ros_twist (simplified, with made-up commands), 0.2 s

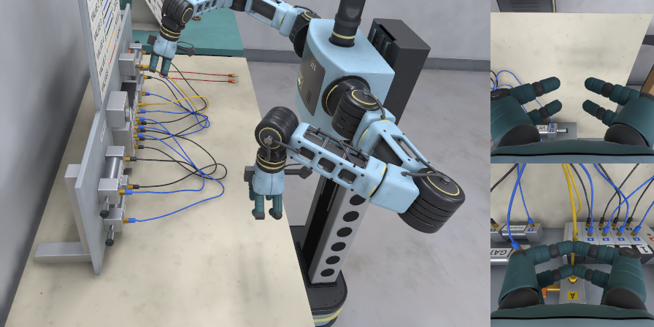R 543 -192 208, 32 -1 -95, 1 100 0, 0, tips 19 -4 109, 19 6 108, -19 5 109, -19 -4 108. L 293 373 192, 0 0 -100, 1 100 0, 28, tips 19 22 109, 19 -22 109, -19 -22 109, -19 22 109. Base. Camera 475 963 842, -17 -74 -65, -99 13 11

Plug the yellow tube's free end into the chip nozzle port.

right_twist: {linear: {x: 0.000, y: 0.000, z: 0.000}, angular: {x: 0.00, y: 0.00, z: 0.00}}
right_gripper: {position: 0.000}
right_thumb: {thumb_x: 0.000, thumb_y: 0.000, thumb_z: 0.000}
right_index: {index_x: 0.000, index_y: 0.000, index_z: 0.000}
right_middle: {middle_x: 0.000, middle_y: 0.000, middle_z: 0.000}
right_ring: {ring_x: 0.000, ring_y: 0.000, ring_z: 0.000}
left_twist: {linear: {x: 0.000, y: 0.000, z: 0.000}, angular: {x: 0.00, y: 0.00, z: 0.00}}
left_gripper: {position: 0.028}
left_thumb: {thumb_x: 0.000, thumb_y: 0.000, thumb_z: 0.000}
left_index: {index_x: 0.000, index_y: 0.000, index_z: 0.000}
left_middle: {middle_x: 0.000, middle_y: 0.000, middle_z: 0.000}
left_ring: {ring_x: 0.000, ring_y: 0.000, ring_z: 0.000}
cmd_vel: {linear: {x: 0.000, y: 0.000}, angular: {z: 0.00}}
